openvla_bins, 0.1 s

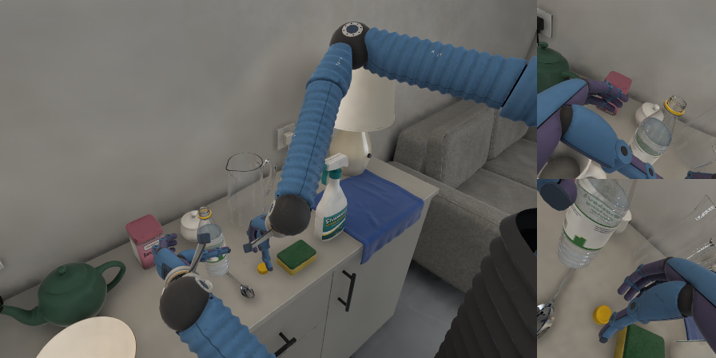R -13 202 918, 0 82 57, -45 -51 74, 56, tips 15 6 144, 23 76 142, 6 76 142, -10 77 137. L -160 152 808, 32 -13 94, 95 12 -31, 116, tips 15 27 139, 23 -111 142, 6 -111 142, -11 -112 137. Camera 1562, -1 -82 -57

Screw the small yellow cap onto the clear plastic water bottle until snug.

128 134 132 128 128 128 101 128 129 128 128 127 128 128 127 128 128 127 128 128 128 128 128 128 128 255 128 128 128 128 128 128 128 128 128 128 128 128
